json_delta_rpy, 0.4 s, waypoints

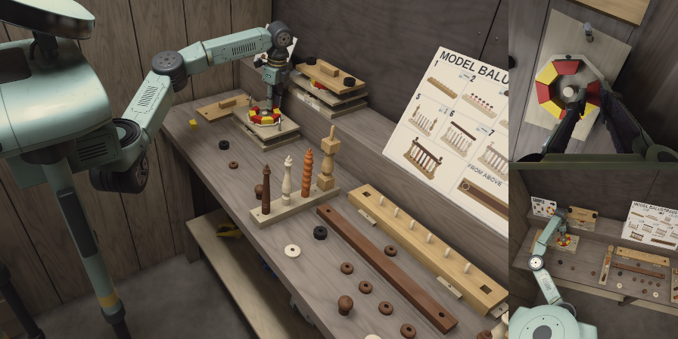R 811 222 94, -4 7 -100, 92 39 -1, 20. Base. Camera 113 -821 763, 41 68 -61, 86 -51 0

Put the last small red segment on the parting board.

{"arm": {"position": {"x": -0.5, "y": -0.6, "z": -7.7}, "grip": 0.00}, "base": {"forward": -0.6, "left": 0.3, "turn_left": 0.0}}
